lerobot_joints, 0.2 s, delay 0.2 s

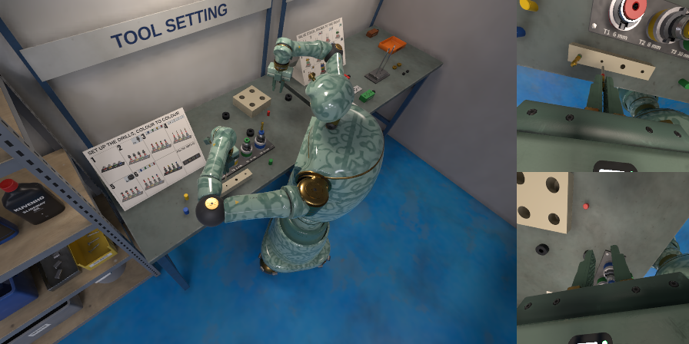R joints 124 78 -95 126 -120 130 -90, 353 -347 246, 0 0 -100, -100 -4 0, 26. L joints 105 39 -94 117 129 -107 83, 416 140 154, 0 0 -100, -48 -87 0, 5. Torso joints 320. Base. Camera 133 690 1069, 14 -54 -83, -94 -34 7
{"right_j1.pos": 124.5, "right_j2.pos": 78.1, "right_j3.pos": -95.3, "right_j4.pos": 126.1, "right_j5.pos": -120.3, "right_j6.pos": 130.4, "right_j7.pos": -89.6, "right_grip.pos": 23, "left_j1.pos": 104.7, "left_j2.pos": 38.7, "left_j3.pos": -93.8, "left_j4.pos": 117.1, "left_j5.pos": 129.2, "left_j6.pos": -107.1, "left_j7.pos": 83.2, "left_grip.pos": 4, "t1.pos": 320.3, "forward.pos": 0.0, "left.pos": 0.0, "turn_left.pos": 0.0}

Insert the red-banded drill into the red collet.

{"right_j1.pos": 124.5, "right_j2.pos": 78.1, "right_j3.pos": -95.3, "right_j4.pos": 126.1, "right_j5.pos": -120.3, "right_j6.pos": 130.4, "right_j7.pos": -89.6, "right_grip.pos": 23, "left_j1.pos": 113.3, "left_j2.pos": 28.4, "left_j3.pos": -92.8, "left_j4.pos": 100.7, "left_j5.pos": 141.3, "left_j6.pos": -112.9, "left_j7.pos": 80.2, "left_grip.pos": 0, "t1.pos": 320.3, "forward.pos": -0.2, "left.pos": -0.2, "turn_left.pos": 0.0}
